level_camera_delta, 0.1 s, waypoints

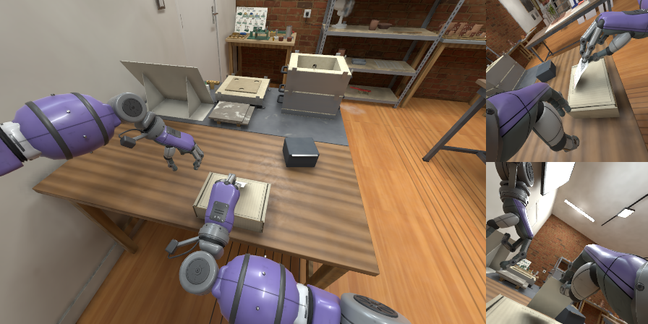R -38 406 319, 19 50 84, 19 -86 47, 0, tips 15 40 123, 24 50 125, 6 52 125, -10 42 56. L -181 424 407, -7 100 -2, -96 -7 -26, 47, tips 15 -16 124, 24 -78 125, 6 -78 125, -10 -40 66. Base. Head 14 45. Camera 1308, 0 71 71, 100 0 0

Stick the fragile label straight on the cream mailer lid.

R499524499500498500500t502511496i497494497m500494497r500500500 L540512484500500500501t500500500i500500501m500500500r500500499 B500500500 E496500
